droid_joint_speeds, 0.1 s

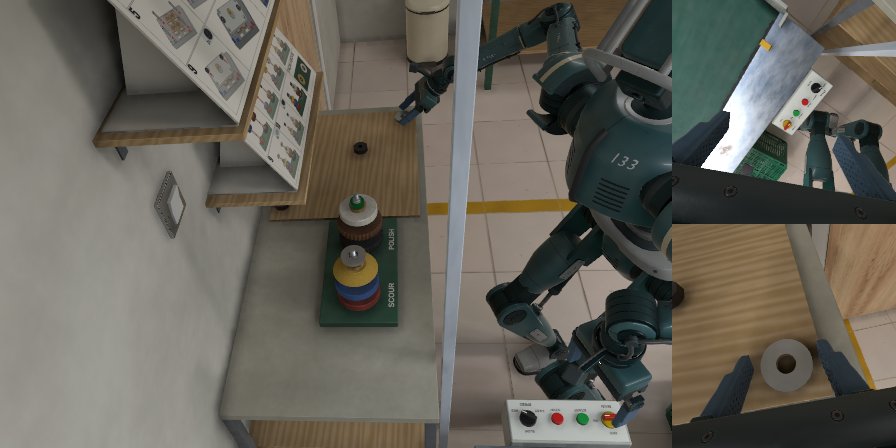R joints 90 125 -117 100 -93 19 -3, 258 -674 827, 65 -27 -71, -38 -92 0, 68. L joints -15 108 25 120 110 -89 36, 349 361 1012, 0 0 -100, 0 -100 0, 110. Torso joints 347. Base. Camera 781 654 1906, -13 -66 -74, -94 31 -12

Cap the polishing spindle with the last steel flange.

[-0.02, 0.00, -0.02, 0.03, -0.08, -0.04, 0.09, 0.74, 0.00, -0.01, 0.00, 0.00, 0.00, 0.00, 0.00, 0.00, 0.000, 0.000, 0.000, 0.00]
